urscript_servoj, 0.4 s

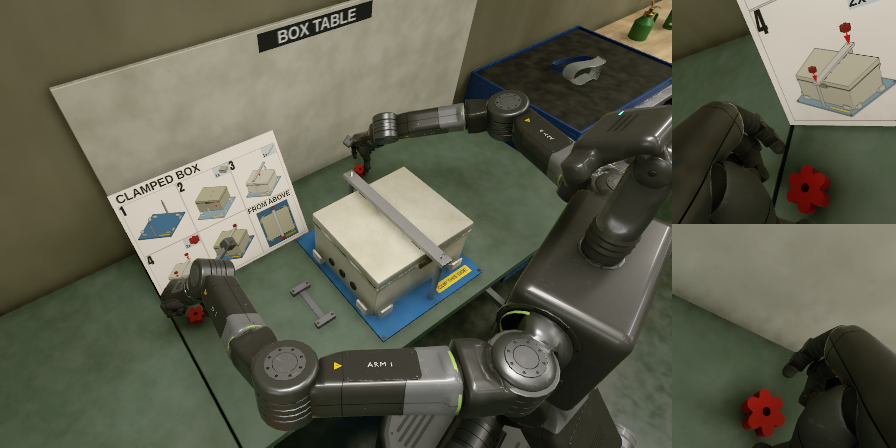R joints 92 33 -107 66 -120 60 -105, 664 -276 52, 0 0 -100, 89 -46 0, 42, tips 15 8 124, 15 86 126, 6 43 74, -10 40 66, -22 39 60. L joints 91 45 -106 65 65 -50 58, 652 391 52, 0 0 -100, -92 -39 0, 42, tips 15 -8 124, 15 -86 125, 6 -44 74, -10 -40 66, -22 -39 60. Torso joints 303. Base. Camera 65 588 943, 41 -52 -75, -77 -63 1
servoj([1.6022, 0.5689, -1.8631, 1.1560, -2.0978, 1.0461, -1.8374]) # right
rq_move(143) # right
set_thumb([0.015, 0.008, 0.124]) # right
set_index([0.015, 0.086, 0.126]) # right
set_middle([0.006, 0.043, 0.074]) # right
set_ring([-0.010, 0.040, 0.066]) # right
set_little([-0.022, 0.039, 0.060]) # right
servoj([1.5934, 0.7877, -1.8502, 1.1373, 1.1341, -0.8762, 1.0072]) # left
rq_move(142) # left
set_thumb([0.015, -0.008, 0.124]) # left
set_index([0.015, -0.086, 0.125]) # left
set_middle([0.006, -0.044, 0.074]) # left
set_ring([-0.010, -0.040, 0.066]) # left
set_little([-0.022, -0.039, 0.060]) # left
set_torso([0.303])
set_base([0.000, 0.000, 0.0000])

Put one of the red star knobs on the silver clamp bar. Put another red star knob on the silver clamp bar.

servoj([1.5923, 0.5656, -1.8650, 1.1499, -2.1038, 1.0377, -1.8323]) # right
rq_move(154) # right
set_thumb([0.015, 0.011, 0.124]) # right
set_index([0.015, 0.083, 0.126]) # right
set_middle([0.007, 0.043, 0.074]) # right
set_little([-0.021, 0.039, 0.060]) # right
servoj([1.5831, 0.7838, -1.8500, 1.1343, 1.1267, -0.8689, 1.0148]) # left
rq_move(156) # left
set_thumb([0.015, -0.011, 0.124]) # left
set_index([0.015, -0.082, 0.125]) # left
set_little([-0.021, -0.039, 0.060]) # left
set_base([0.000, 0.000, 0.0001])
